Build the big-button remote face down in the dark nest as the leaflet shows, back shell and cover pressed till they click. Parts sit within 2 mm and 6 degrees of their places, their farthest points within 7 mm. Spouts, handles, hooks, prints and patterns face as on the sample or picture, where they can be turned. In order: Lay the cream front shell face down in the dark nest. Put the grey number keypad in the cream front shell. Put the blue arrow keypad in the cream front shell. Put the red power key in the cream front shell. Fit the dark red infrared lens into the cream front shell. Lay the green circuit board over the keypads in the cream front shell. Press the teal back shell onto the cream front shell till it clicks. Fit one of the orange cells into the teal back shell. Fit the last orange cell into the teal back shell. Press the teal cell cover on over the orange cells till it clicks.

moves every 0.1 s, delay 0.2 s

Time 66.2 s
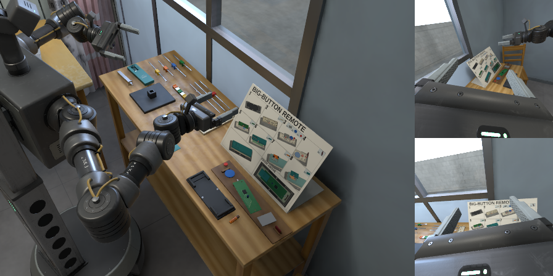C545 R513684472576507565565490425110e440677365 L432672538592507462462540417110e352690622

hold
B500500494
B500500480
R500500499 B500500461
R500500497 L501500498 B500500446
B500500439
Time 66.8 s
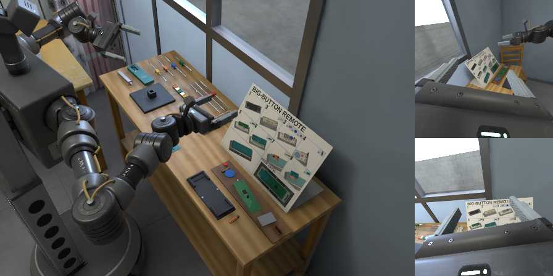C545 R512684466578507562563490423110e438677363 L434672535591507458459540418110e355690621

B500500440
B500500450
B500500466
B500500485
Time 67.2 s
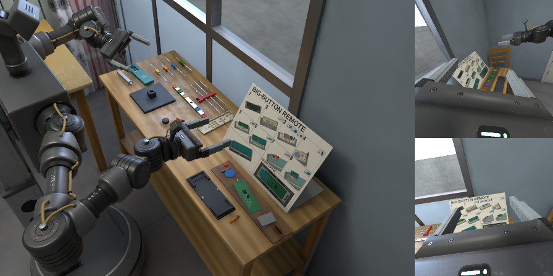C545 R507684437587507548549490413110e417677349 L442672518582507443446540426110e378690617

R500500503 L499500502
hold
hold
hold
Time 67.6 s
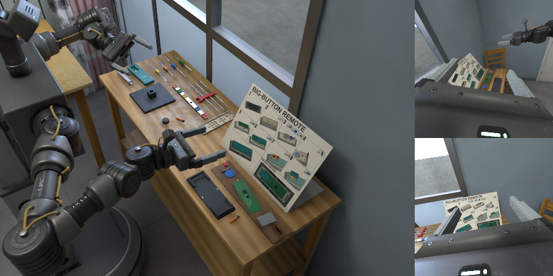C545 R505684430589507544545490411110e408677344 L443672514580507440443540428110e386690615

hold
R500500500
R502501502
R505504505501499502500
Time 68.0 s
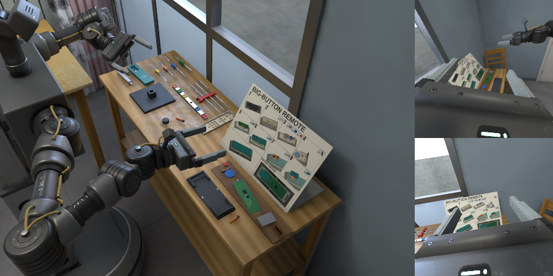C545 R505684430589507544545490411110e409677344 L443672514580507440443540428110e386690615

R508508508502498503500e513505502
R512512511502497505500e517508502
R515515515503496506500e523510504
R518518519503495508500e529508507
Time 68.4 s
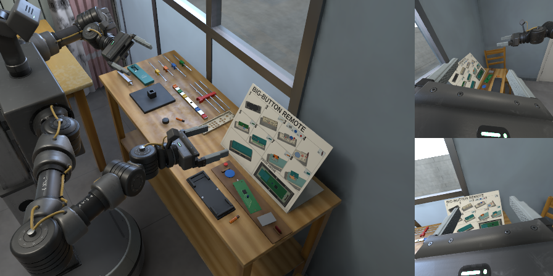C545 R507686433588509546547493412110e412678345 L443672514580507440443540428110e386690615

R519522525503494509500e535510510
R521526530503493510500e539511513
R522528535503493511500e544511517
R521531540502492513500e547511521
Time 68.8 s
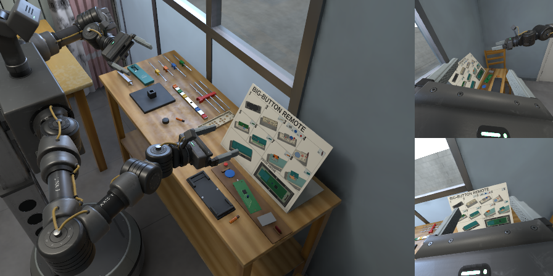C545 R514694441583516553553502415110e423682348 L443672514580507440443540428110e386690615

R520532546502492514500e549510526
R518534551501491515500
R516536556499491515500
R513536559498491515500e552505543
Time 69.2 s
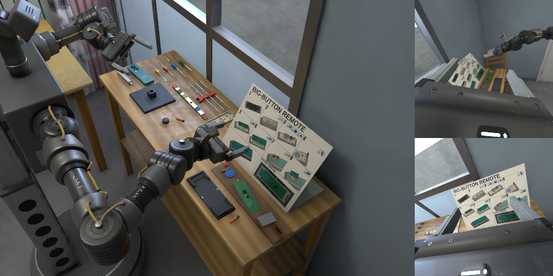C545 R523706457573528562561515422110e441686356 L443672514580507440443540428110e386690615

R508535562497491516500e550501548 Le500500500
R504534564495491516500e549497554
R500533564493491515500e546496558
R497532564492492514500e540492562 Le500500500
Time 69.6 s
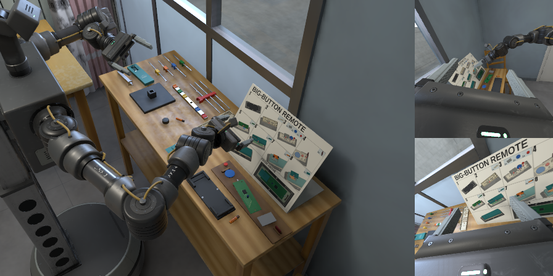C545 R528721482556544570566527430110e462688372 L443672514580507440443540428110e386690615

R493530562490493514500e535488565
R491526559489494512500e530484568
R489523555488495511500e524484569
R487520551487496509500e518481571
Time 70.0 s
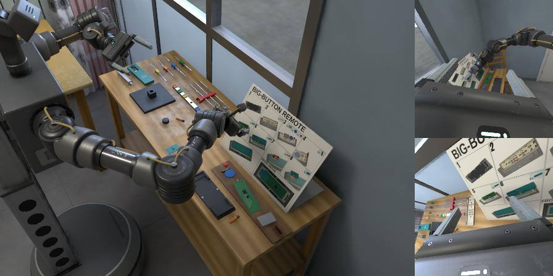C545 R526733507538562569567532434110e479685397 L443672514580507440443540428110e386690615

R486515547486497508500e512479571
R487511542486498506500e506480568
R487508538487500504500e500478564
R487505534487501502500e495478561
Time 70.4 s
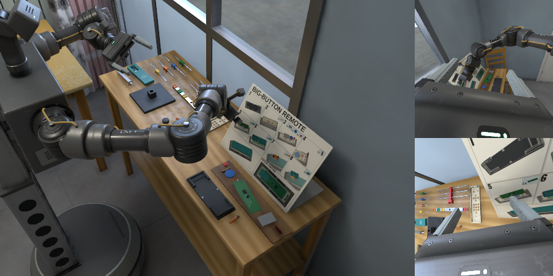C545 R522741525527576560567530432110e486678425 L443672514580507440443540428110e386690615

R488501531487502501500e491479560
R489497528488502500500e488480556
R490495525490503499500e486482550
R491495521491503498500e485485544
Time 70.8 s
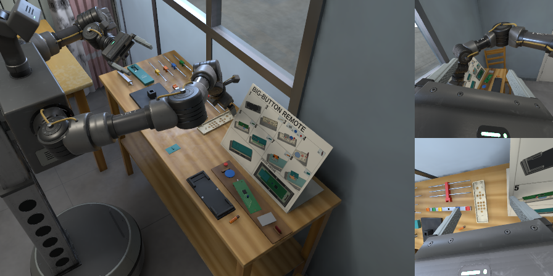C545 R517743540524587543565518427110e485670450 L443672514580507440443540428110e386690615

R492493518492503498500e484487539
R492492515493503498500e484488534
R493492513494503497500e485490530
R494493511495503497500e486490524
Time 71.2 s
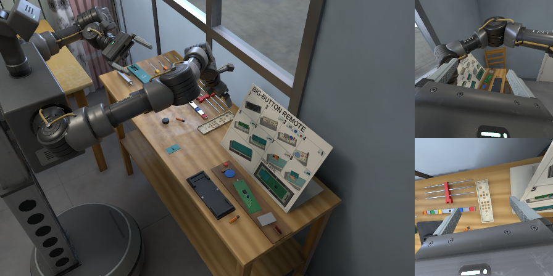C545 R513741549527591531563508422110e479664468 L443672514580507440443540428110e386690615

R495495509496502498500e489494519
R497495506498502499500e492496513
R498497503499501499500
hold
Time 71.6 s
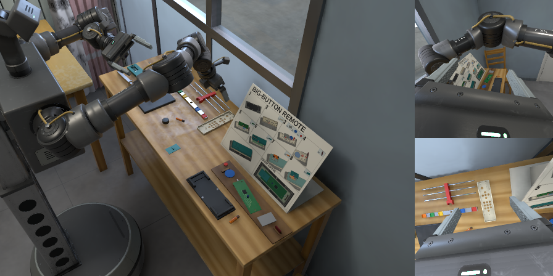C545 R511738553531592524560501420110e474660478 L443672514580507440443540428110e386690615

hold
R500500500
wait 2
R500507500500500500464
R500517500
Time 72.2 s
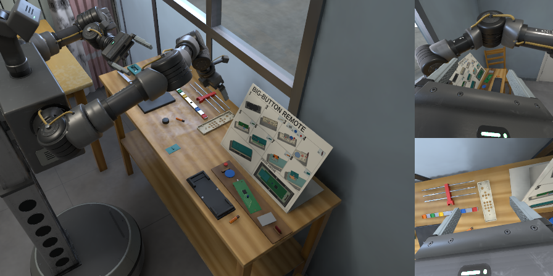C545 R511737554532592523560500420110e473659480 L443672514580507440443540428110e386690615

R500531500
R500540500
R500546499
R500547499
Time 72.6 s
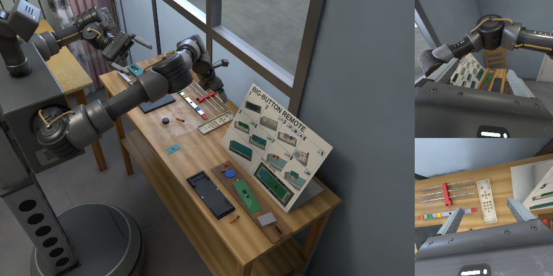C545 R511743554532592523560500420091e474663480 L443672514580507440443540428110e386690615

R500548500
R499545500500500501500
R500536500
R500524500500500500500
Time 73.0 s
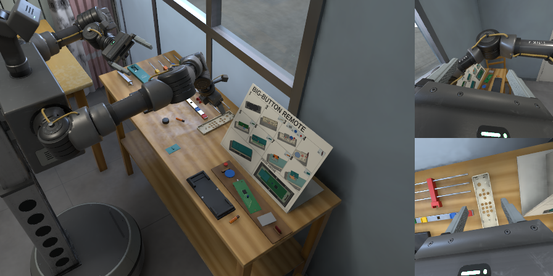C545 R511762554531592523560500420074e476675482 L443672514580507440443540428110e386690615

R500512500
R499504500
hold
hold
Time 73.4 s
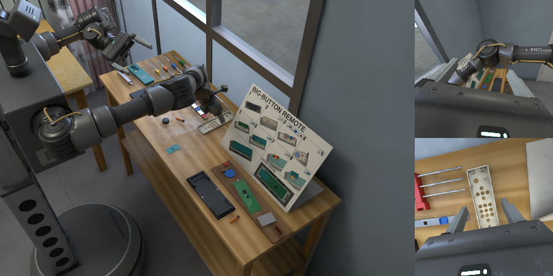C545 R511773554531592523559500420074e476683484 L443672514580507440443540428110e386690615

hold
R500504499
R499508499
R499514499
R500517500
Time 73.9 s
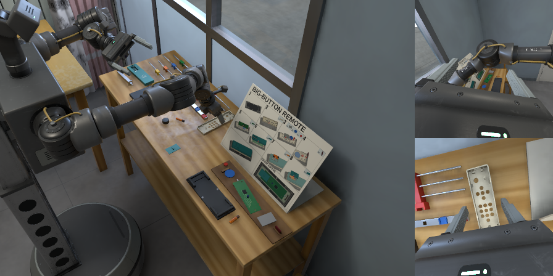C545 R511774554531592523559500420074e476683483 L443672514580507440443540428110e386690615

R500516500
R500511500
hold
R500501500
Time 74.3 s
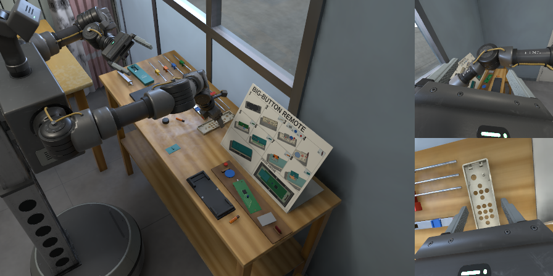C545 R511780553531592523559500420074e475688484 L443672514580507440443540428110e386690615

hold
R500500500500500500478
hold
hold
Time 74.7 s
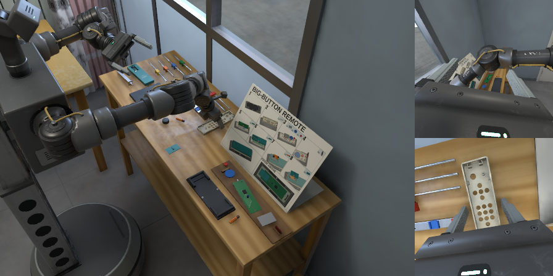C545 R511781553531592523559500420074e475689484 L443672514580507440443540428110e386690615

hold
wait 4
R499495500
R499489500
R500479500
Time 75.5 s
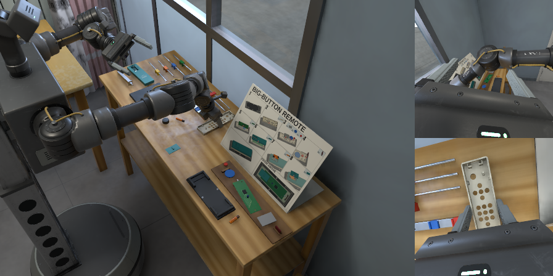C545 R511781553531592523559500420055e475689484 L443672514580507440443540428110e386690615

R499472499500501500500e501478496
R495467494500503500500e502472493
R489467487500506500500
R479473475500512499500
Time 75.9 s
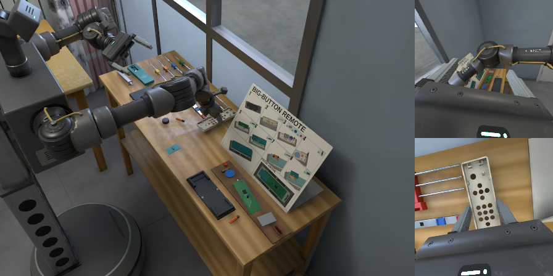C545 R510774553531592523559500419055e476684483 L443672514580507440443540428110e386690615

R471480464500518499500
R468485457500520499500
R470487456500521499500
R475491457499521499500e501485490
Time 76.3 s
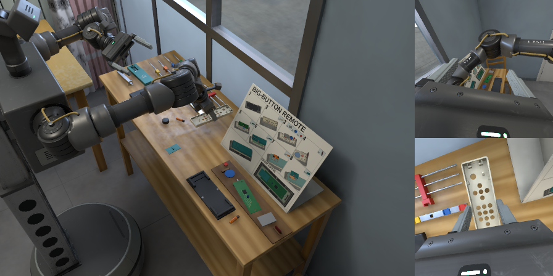C545 R503763544536592518546500411055e478674477 L443672514580507440443540428110e386690615

R481494457499521500500e497479495
R488498456499521500500e499483492
R494500456499521501500e500485490
R499503456499521501500e501487488
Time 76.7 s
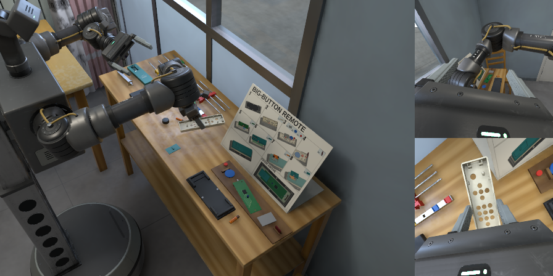C545 R493759527541591508520500402055e479667471 L443672514580507440443540428110e386690615

R503504456500521501500e502491486
R504505456500521500500
R505505457500521500500
R507505457500520501500e506501478
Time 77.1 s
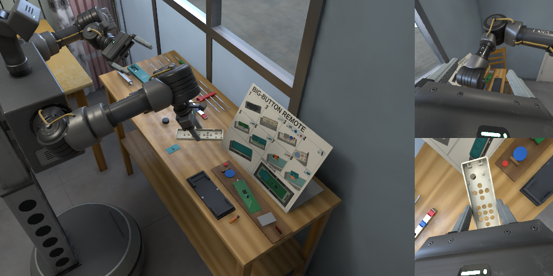C545 R492760510541591496491500400055e479662466 L443672514580507440443540428110e386690615

R507505457500521501500e503494481
R507505457500521501500e503495479
R507505457500520500500e504500477
R508505456500520500500e505504473
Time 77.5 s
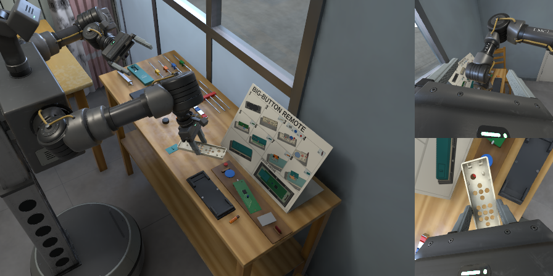C545 R495762493537592485463500407055e482662457 L443672514580507440443540428110e386690615

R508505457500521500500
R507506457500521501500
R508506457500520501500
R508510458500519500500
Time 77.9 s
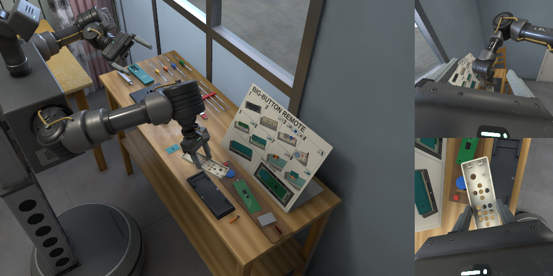C545 R497764475531592476438500421055e484662447 L443672514580507440443540428110e386690615

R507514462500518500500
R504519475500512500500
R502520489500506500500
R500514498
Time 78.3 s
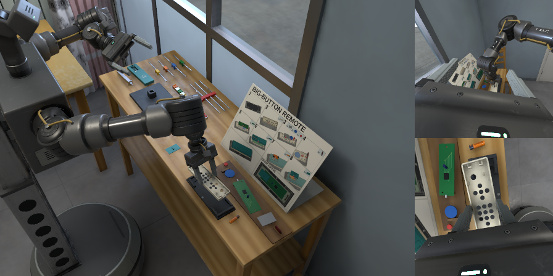C545 R500768459523592469419500441052e485666434 L443672514580507440443540428110e386690615

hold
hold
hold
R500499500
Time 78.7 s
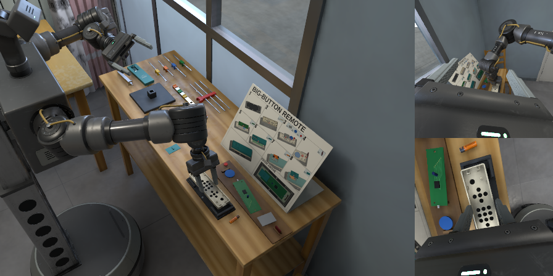C545 R501774456521592467416500445052e486671433 L443672514580507440443540428110e386690615

R500498500500500500516
R500498502500499500500
R499499504500498500500
R499499505500497500500
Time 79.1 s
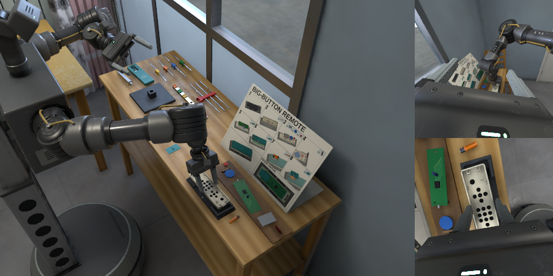C545 R501773456521592467416500445057e486670433 L443672514580507440443540428110e386690615

R499500505500497500500
R499501503
R499503501
R500505500
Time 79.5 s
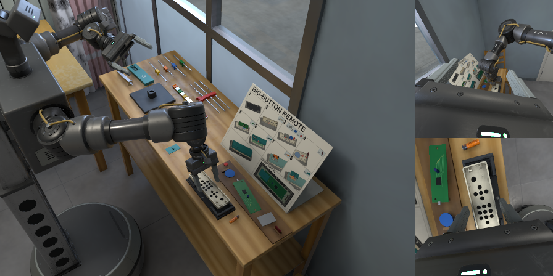C545 R501773458523592468418500442068e486670434 L443672514580507440443540428110e386690615

R500507500
R500507500
R500505500
hold
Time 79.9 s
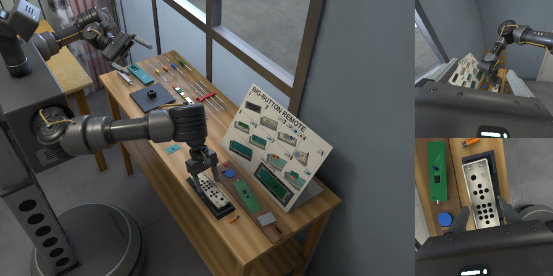C545 R501775458523592468419500442068e486671435 L443672514580507440443540428110e386690615

hold
R500500500500500500484
hold
hold
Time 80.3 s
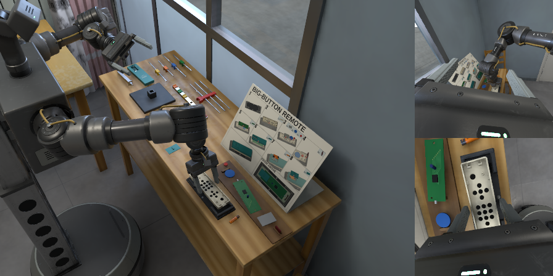C545 R501776458523592468419500442068e486672435 L443672514580507440443540428110e386690615

hold
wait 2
R500496499
R501493497500501500500
R502492493500502500500
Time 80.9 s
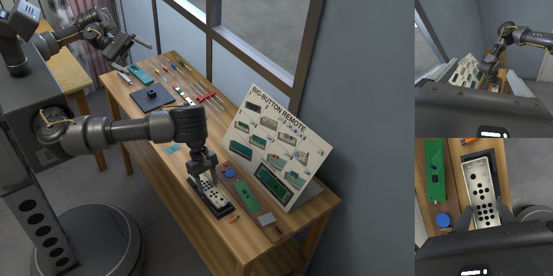C545 R501776458523592468419500442055e486672435 L443672514580507440443540428110e386690615

R503495490500503500500
R502498492
R501499496
hold
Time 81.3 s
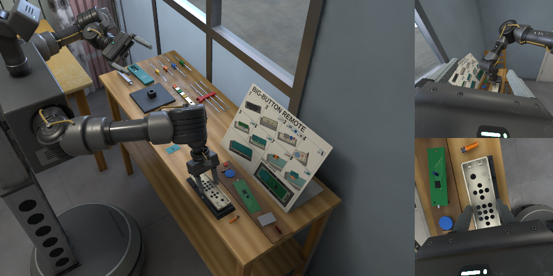C545 R502774455522592468417500444055e486671432 L443672514580507440443540428110e386690615

hold
hold
R500502500500501499500
R500505501
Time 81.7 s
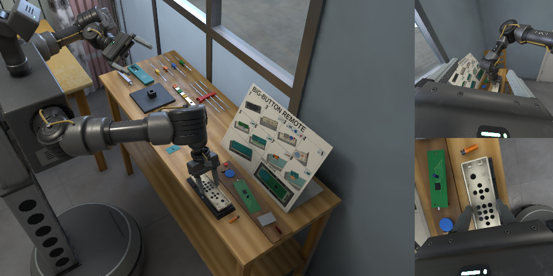C545 R502774455522592468417500444055e486671432 L443672514580507440443540428110e386690615

R500509501
R500510501
R500508501
R499505501
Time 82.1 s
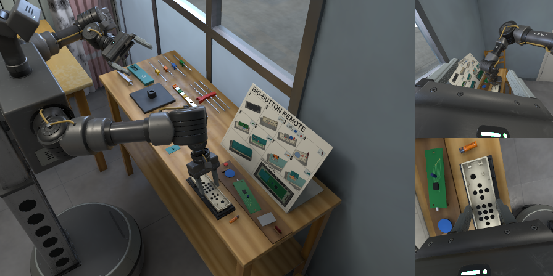C545 R502776455522592467416500445055e486672432 L443672514580507440443540428110e386690615

R499502500
hold
hold
R500500500500500500513
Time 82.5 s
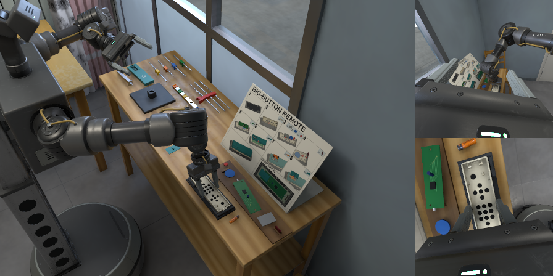C545 R502778455522592467416501445055e487674433 L443672514580507440443540428110e386690615

hold
hold
hold
hold
hold
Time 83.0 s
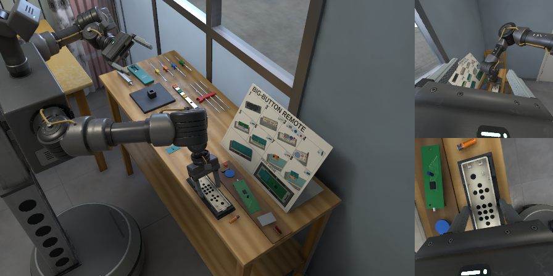C545 R502778455522592467416501445068e487674433 L443672514580507440443540428110e386690615

R499495500
R500489500
R504479498
R510473494500501500503e496481490
R525478484500503500500e496486484
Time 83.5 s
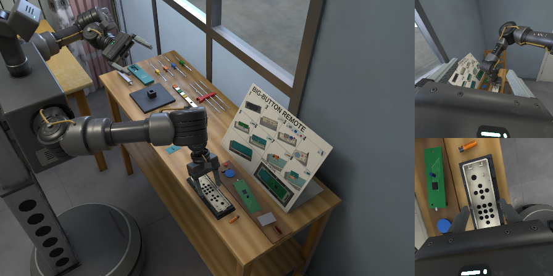C545 R502775455522592467416501445068e486673432 L443672514580507440443540428110e386690615

R538489475500504501500e497495482
R547497469500504501500e498502481
R550499469500504500500e499506485
R550500469500504499500e501514488
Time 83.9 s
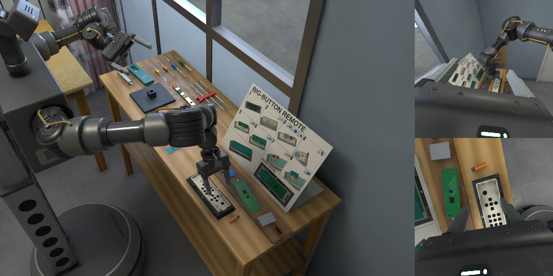C545 R510768450520592467415500448071e485668427 L443672514580507440443540428110e386690615

R549500469500505499500e502516494
R549500468500505500500
R549500469499504499500
R549502470499504499500e505524515
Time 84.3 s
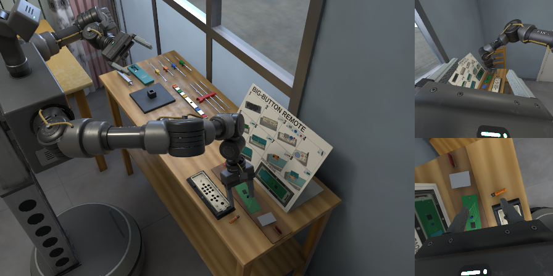C545 R532768436518592466411500454071e485672422 L443672514580507440443540428110e386690615

R546507472500504499500e506532522
R531514480e504533521
R516517490
R505513498
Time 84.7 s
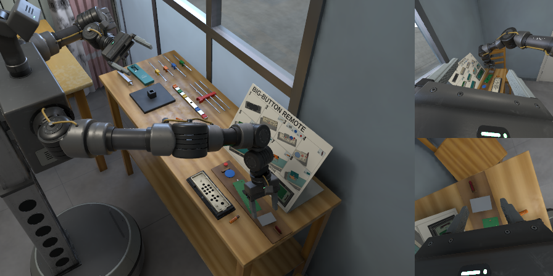C545 R551770424515592465409500459071e487681428 L443672514580507440443540428110e386690615

hold
hold
hold
hold
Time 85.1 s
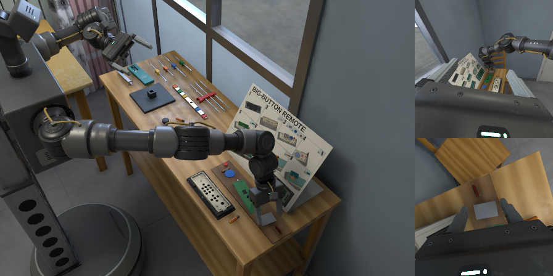C545 R553774422516592465409500459071e488688432 L443672514580507440443540428110e386690615

R500503500500501500500
R500506499
R500510499
R500512500e501514503
R500511501
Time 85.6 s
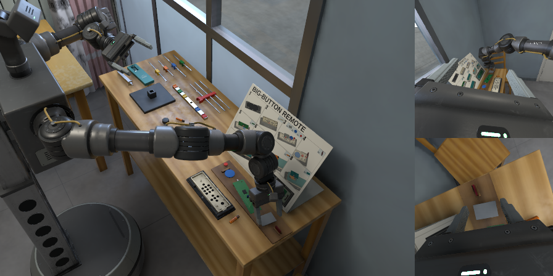C545 R553775422516592464408500460071e488688432 L443672514580507440443540428110e386690615

R500507500
R500503500
hold
hold
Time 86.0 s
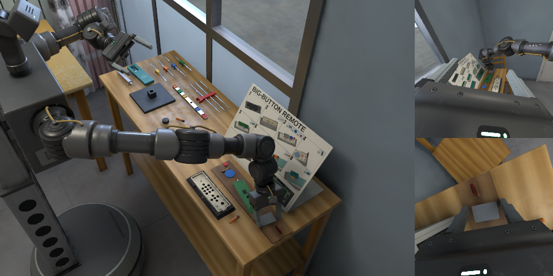C545 R553779422516592464408500460071e487693433 L443672514580507440443540428110e386690615

R500500500500500500483
hold
hold
hold
hold
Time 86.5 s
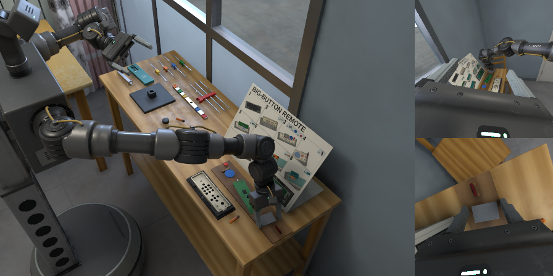C545 R553779422516592464408500460067e487693433 L443672514580507440443540428110e386690615

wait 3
R499495500
R499488500
R499479500
R498473502500498500500
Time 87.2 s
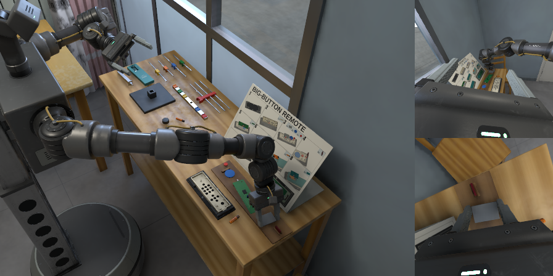C545 R553779422516592464408500460057e487693433 L443672514580507440443540428110e386690615

R491474507500491500500
R484480512500485500500
R479489514500481500500
R478496516500480500500
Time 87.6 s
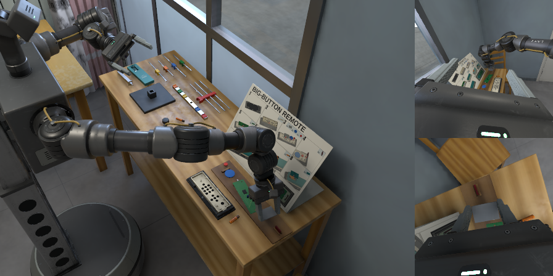C545 R552770423517592465410500456057e487685427 L443672514580507440443540428110e386690615

R479500517500479501500
R479500517500479501500
R479500516500480500500
R479500516500480500500e493493481
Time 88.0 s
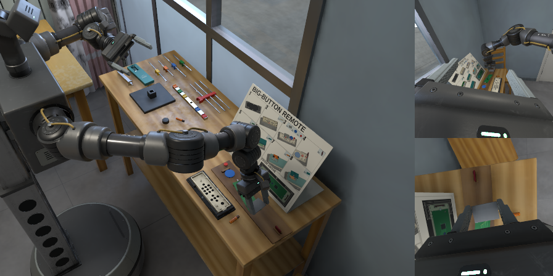C545 R544767429526592471425500433057e484678414 L443672514580507440443540428110e386690615

R478500516500480500500
R479500516500480501500
R479500516500479501500
R479500516500479501500
